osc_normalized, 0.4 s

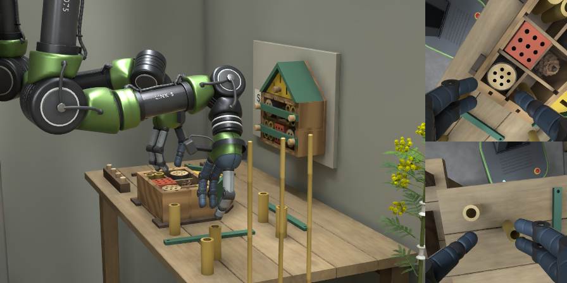R 303 -294 126, -17 12 -98, 21 97 8, 42, tips 0 -30 146, 12 29 147, -12 29 147. L 371 1 142, -2 0 -100, 94 35 -2, 42, tips 0 30 146, 12 -29 146, -12 -29 146. Base. Camera -424 -1413 555, 53 82 -22, 84 -55 -1

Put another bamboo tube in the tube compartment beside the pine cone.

[-0.140, -0.134, -0.162, -0.034, 0.076, -0.256, 0.33, 0.000, 0.000, 0.000, 0.000, 0.000, 0.000, 0.000, 0.000, 0.000, -0.171, -0.406, -0.213, 0.002, 0.010, -0.155, 0.33, 0.000, 0.000, 0.000, 0.000, 0.000, 0.000, 0.000, 0.000, 0.000, 0.000, 0.000, 0.000]
